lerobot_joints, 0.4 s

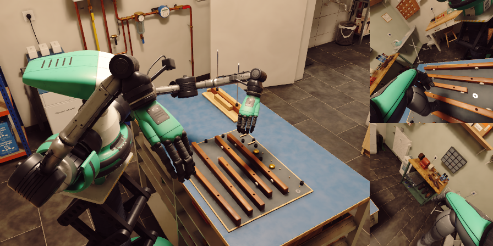R joints 151 50 -96 80 -92 113 -130, 430 -321 594, 0 0 -100, 88 -48 -1, 96, tips 15 -12 123, 21 106 124, 4 106 125, -13 107 122, -28 104 102. L joints 71 50 -43 67 103 -108 -75, 501 322 231, -6 1 -100, 11 99 1, 36, tips 15 -21 124, 21 -73 125, 4 -72 125, -13 -73 122, -28 -75 109. Torso joints 310. Base. Camera 646 -847 1096, -26 77 -58, 95 29 -5
{"right_j1.pos": 150.9, "right_j2.pos": 49.7, "right_j3.pos": -95.9, "right_j4.pos": 80.2, "right_j5.pos": -92.0, "right_j6.pos": 113.0, "right_j7.pos": -129.9, "right_grip.pos": 100, "right_thumb_x.pos": 15.0, "right_thumb_y.pos": -12.0, "right_thumb_z.pos": 123.1, "right_index_x.pos": 21.1, "right_index_y.pos": 105.6, "right_index_z.pos": 124.2, "right_middle_x.pos": 4.0, "right_middle_y.pos": 106.3, "right_middle_z.pos": 125.3, "right_ring_x.pos": -12.5, "right_ring_y.pos": 106.7, "right_ring_z.pos": 121.6, "right_little_x.pos": -28.1, "right_little_y.pos": 104.4, "right_little_z.pos": 102.2, "left_j1.pos": 71.4, "left_j2.pos": 49.9, "left_j3.pos": -43.3, "left_j4.pos": 67.2, "left_j5.pos": 103.1, "left_j6.pos": -108.4, "left_j7.pos": -75.1, "left_grip.pos": 38, "left_thumb_x.pos": 14.9, "left_thumb_y.pos": -21.1, "left_thumb_z.pos": 124.5, "left_index_x.pos": 21.0, "left_index_y.pos": -72.5, "left_index_z.pos": 125.4, "left_middle_x.pos": 4.2, "left_middle_y.pos": -72.0, "left_middle_z.pos": 125.1, "left_ring_x.pos": -12.6, "left_ring_y.pos": -73.1, "left_ring_z.pos": 121.5, "left_little_x.pos": -27.5, "left_little_y.pos": -75.1, "left_little_z.pos": 109.3, "t1.pos": 309.7, "forward.pos": 0.0, "left.pos": 0.0, "turn_left.pos": 0.0}

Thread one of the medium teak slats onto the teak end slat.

{"right_j1.pos": 150.9, "right_j2.pos": 49.7, "right_j3.pos": -95.9, "right_j4.pos": 80.1, "right_j5.pos": -92.0, "right_j6.pos": 113.0, "right_j7.pos": -129.9, "right_grip.pos": 100, "right_thumb_x.pos": 14.9, "right_thumb_y.pos": -12.0, "right_thumb_z.pos": 123.1, "right_index_x.pos": 21.1, "right_index_y.pos": 105.6, "right_index_z.pos": 124.2, "right_middle_x.pos": 3.9, "right_middle_y.pos": 106.3, "right_middle_z.pos": 125.3, "right_ring_x.pos": -12.6, "right_ring_y.pos": 106.7, "right_ring_z.pos": 121.6, "right_little_x.pos": -28.2, "right_little_y.pos": 104.3, "right_little_z.pos": 102.2, "left_j1.pos": 68.9, "left_j2.pos": 44.8, "left_j3.pos": -47.1, "left_j4.pos": 60.2, "left_j5.pos": 98.4, "left_j6.pos": -112.0, "left_j7.pos": -97.1, "left_grip.pos": 38, "left_thumb_x.pos": 14.9, "left_thumb_y.pos": -21.1, "left_thumb_z.pos": 124.5, "left_index_x.pos": 21.0, "left_index_y.pos": -73.0, "left_index_z.pos": 125.3, "left_middle_x.pos": 4.1, "left_middle_y.pos": -72.8, "left_middle_z.pos": 125.2, "left_ring_x.pos": -12.6, "left_ring_y.pos": -73.3, "left_ring_z.pos": 121.6, "left_little_x.pos": -27.4, "left_little_y.pos": -74.9, "left_little_z.pos": 109.4, "t1.pos": 309.7, "forward.pos": 0.0, "left.pos": 0.0, "turn_left.pos": 0.0}
